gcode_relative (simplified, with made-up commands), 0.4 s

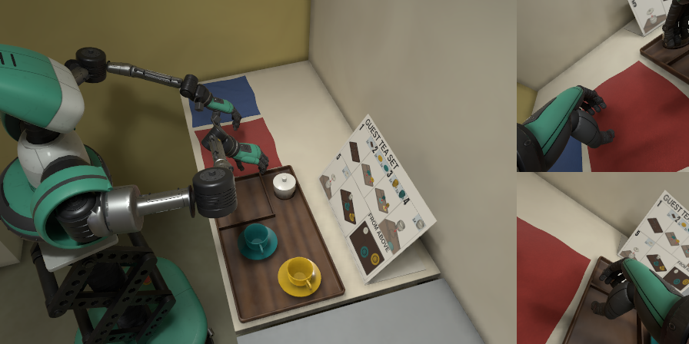R 550 -47 83, 5 10 -99, 94 -34 1, 45, tips 15 17 125, 21 77 125, 4 77 126, -13 77 122, -28 79 110. L 579 172 76, -3 -11 -99, -95 33 0, 45, tips 15 -17 124, 21 -77 125, 4 -77 125, -13 -77 122, -28 -79 109. Base. Camera 105 -910 1142, 32 58 -75, 85 -53 -5

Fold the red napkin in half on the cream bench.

T1 G91 G1 X8.4 Y63.9 Z-39.2 A0.0 B0.0 C0.0 S44.7
T2 G91 G1 X32.6 Y36.1 Z-37.2 A0.0 B0.0 C0.0 S45.2
